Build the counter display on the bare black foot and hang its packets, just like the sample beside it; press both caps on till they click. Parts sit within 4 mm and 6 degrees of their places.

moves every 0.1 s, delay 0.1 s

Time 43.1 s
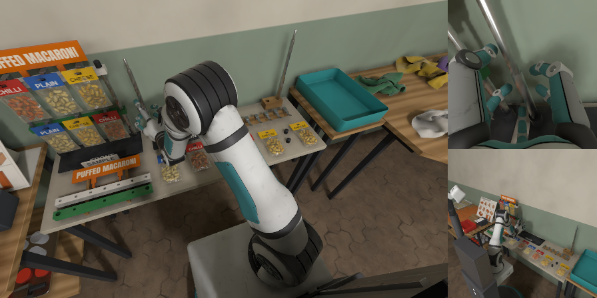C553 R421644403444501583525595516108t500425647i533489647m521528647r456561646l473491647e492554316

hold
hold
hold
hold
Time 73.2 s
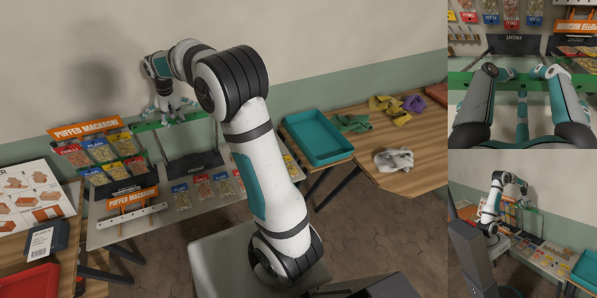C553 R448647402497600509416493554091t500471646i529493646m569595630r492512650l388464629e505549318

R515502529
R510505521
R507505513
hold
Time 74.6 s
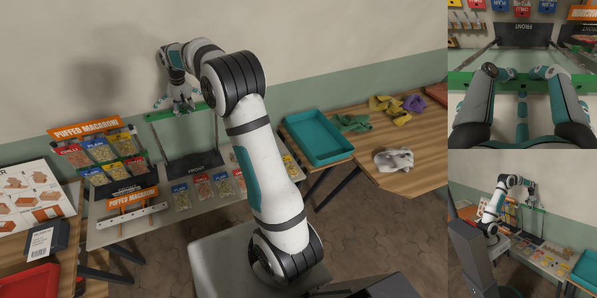C553 R455648417497599510416492554091t500471646i529493646m569595630r492512650l388464629e505554326

R501521500
R501520499
R502516499
R502510499
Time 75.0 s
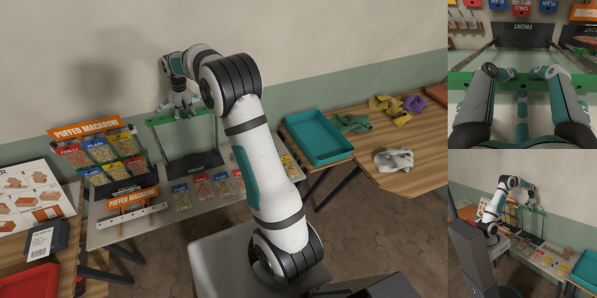C553 R455657417496599510416492554091t500471646i529493646m569595630r492512650l388464629e504557328

R502505499
hold
hold
R501498499
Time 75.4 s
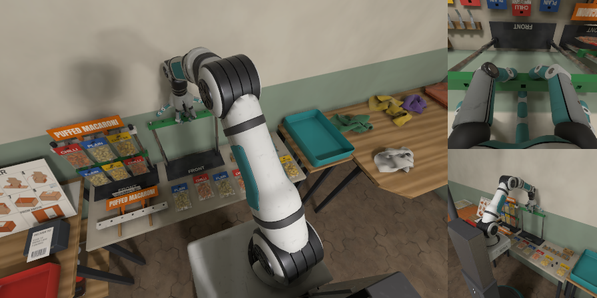C553 R455660417496599510416492554091t500471646i529493646m569595630r492512650l388464629e504558329

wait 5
R502501499
R502503499
R502505499
R501504499
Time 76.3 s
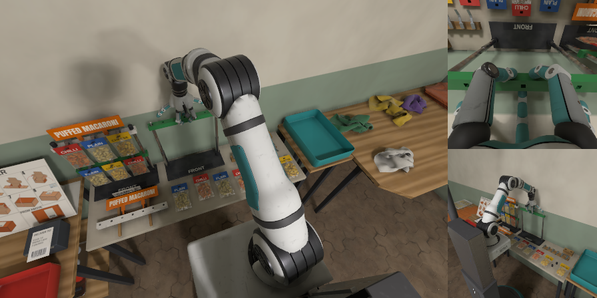C553 R455662417496599510416492554091t500471646i529493646m569595630r492512650l388464629e504558329

R501502499
hold
hold
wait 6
R502510500
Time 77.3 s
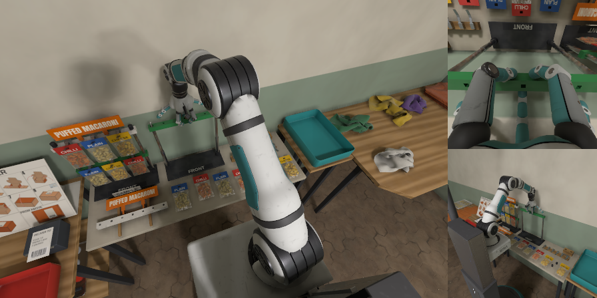C553 R455663417496599510416492554091t500471646i529493646m569595630r492512650l388464629e503559330

R502523500
R501533499
R501537499
R501539499
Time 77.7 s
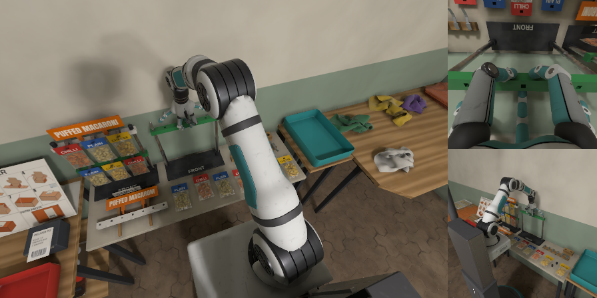C553 R455674417496599509416492554091t500471646i529493646m569595630r492512650l388464629e501564333

R502539499
R502539499
R502538499
R501534499
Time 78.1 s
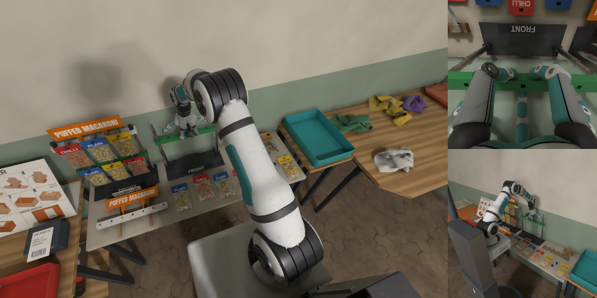C553 R455690417496599509416492554091t500471646i529493646m569595630r491512650l388464629e499570337

R501528499
R501520499
R501513499
R501505500
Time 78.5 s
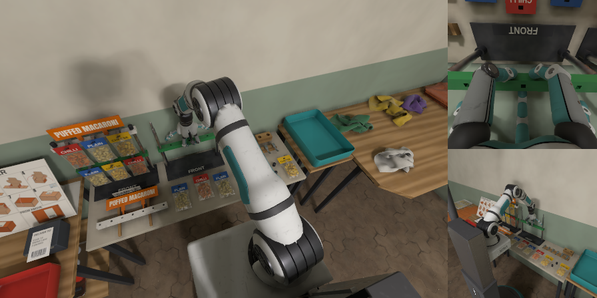C553 R455704417496599510416492554091t500471646i529493646m569595630r491512650l388464629e497578341

hold
hold
hold
Rt500491501i507497500r498503500
Rt500485500i513495500r495507500
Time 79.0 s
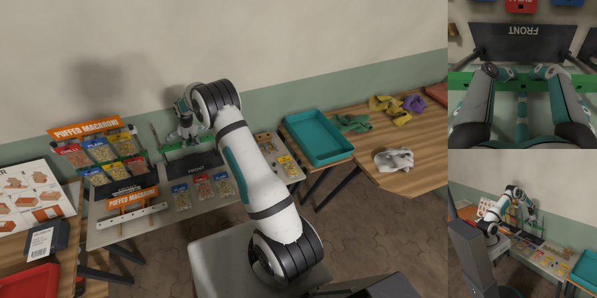C553 R455705417496599510416492554092t500470646i529493646m569595630r491512650l388464629e497579341

Rt500481499i515494499r493510500
R501499499t500494500i510496500r495507499
Rt500504500i499499500r499502498
Rt500508501i494501501r501498497
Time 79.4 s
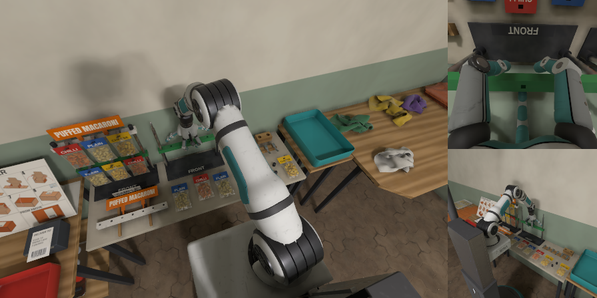C553 R455705417496599510416492554108t500456646i542488646m569595630r486520649l388464629e497579341

Rt500506501r501498498
hold
Ri498500500
hold
hold
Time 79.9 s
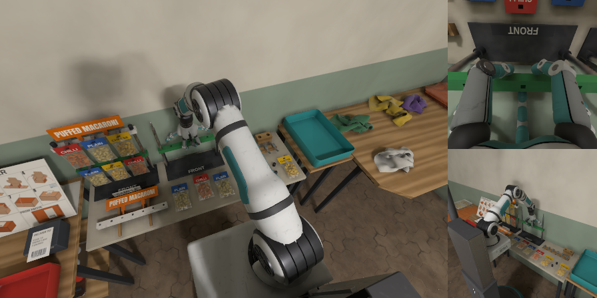C553 R455705417496599510416492554101t500463647i536489647m569595630r487518647l388464629e497579341

R502487497t500505500i563479493m482475517r497504500l499500500
R504474493t500506500i577475483m480473517
R509471479500499500500t500506500m481473514
R514476464t500506500m488483505
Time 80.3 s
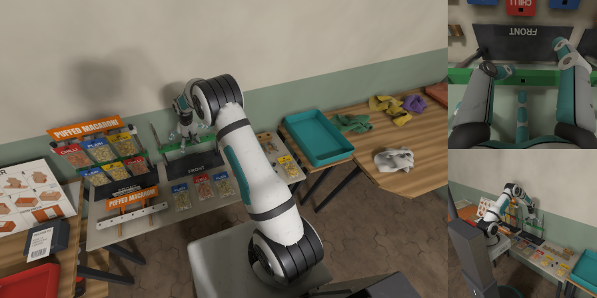C553 R456698414496599510416491553083t500468647i595469642m554574644r485521647l387463629e498574339

R517484454500496500500m491488501
R519492451501493500500i503499497m493491500
R527499456501491501500m493491500
R536503464501489501500m494491500
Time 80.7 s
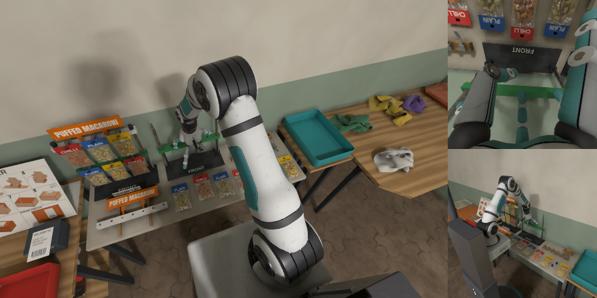C553 R465693394494599511411490545067t500473647i612464630m542557647r484522647l387463629e504556327

R546508481500489501500m493491500
R552511498500489501500m493491500
R553512509501490501500m493491500
R552512514501490501500m493490500
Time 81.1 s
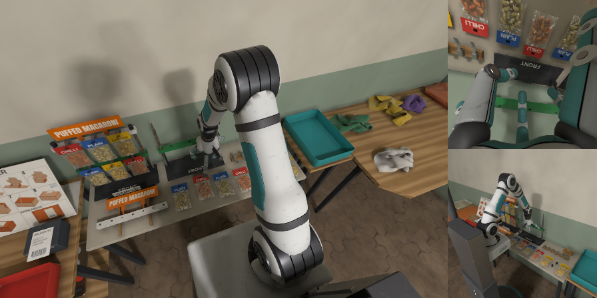C553 R486697391491599511405488530058t500473647i613464629m534546647r484522647l387463629e514553328

R552512516501490501500m493490500
R552512517501491501500m493490500
R552512517502491501500m493490500
R551512517502491501500m493490500
